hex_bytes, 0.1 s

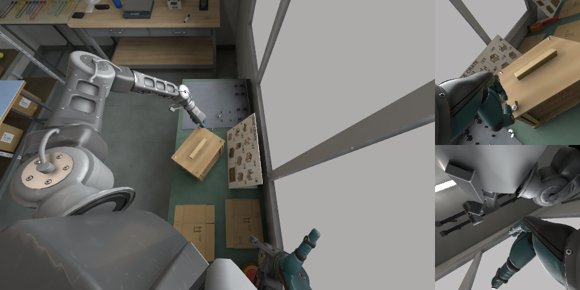R 182 306 -103, 33 -72 62, -31 -70 -64, 96, tips 15 -12 123, 21 106 124, 4 106 125, -13 107 122. L -112 776 432, -2 100 2, -83 -3 56, 4, tips 17 -32 106, 18 -60 107, 6 -43 74, -10 -41 66. Base. Head 45 69. Camera 1012, 0 93 36, 100 0 0

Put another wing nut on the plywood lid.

8008008008008008000008008008008008008008008008008008008008048057FC80380D803F33800800800800800800800800800800800800800800800800800
